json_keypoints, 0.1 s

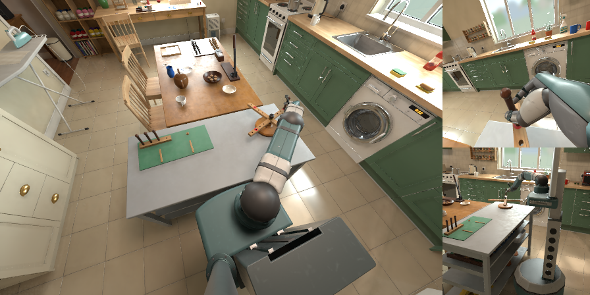R 626 -641 168, 82 -12 -56, -15 -99 -1, 11, tips 15 28 124, 15 64 125, 7 45 64. Base. Head -22 57. Camera 5 146 907, 50 -21 -84, -38 -93 0
{"arm": {"points": [528.3, -626.5, 235.0, 628.9, -625.8, 167.7, 624.1, -656.6, 167.4], "thumb": [15.1, 28.4, 124.2], "index": [15.2, 64.3, 125.4], "middle": [6.7, 44.8, 64.0]}, "base": [0.0, 0.0, 0.000], "head": [-0.389, 0.995]}

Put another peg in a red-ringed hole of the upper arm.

{"arm": {"points": [527.0, -625.9, 236.0, 628.1, -622.0, 168.7, 622.2, -659.4, 168.3], "thumb": [15.1, 23.4, 124.2], "index": [15.2, 69.8, 125.4], "middle": [6.7, 43.8, 69.6]}, "base": [-0.1, 0.0, 0.000], "head": [-0.387, 0.995]}
